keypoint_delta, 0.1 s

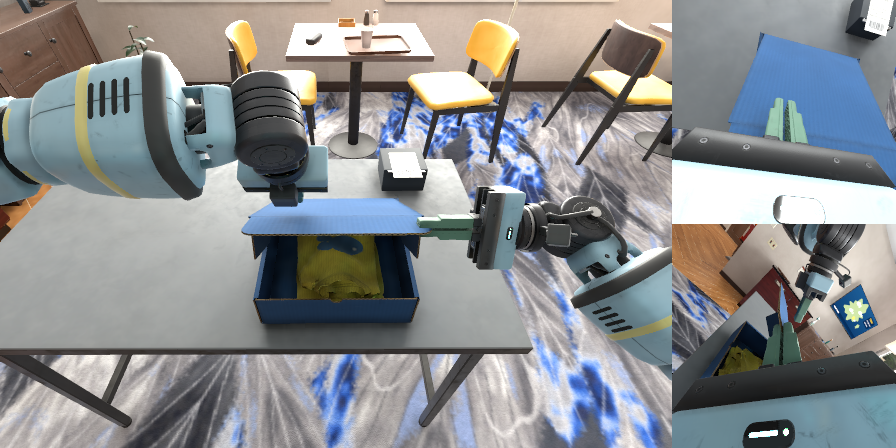R 128 336 321, -100 0 1, 1 -89 45, 2. L -67 340 396, 0 87 50, 100 0 0, 5. Base. Head 0 46. Camera 605, 0 72 70, 100 0 0

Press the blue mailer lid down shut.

R500508497500495506500501498 L500503498505500500496500500 B500500500 E500500
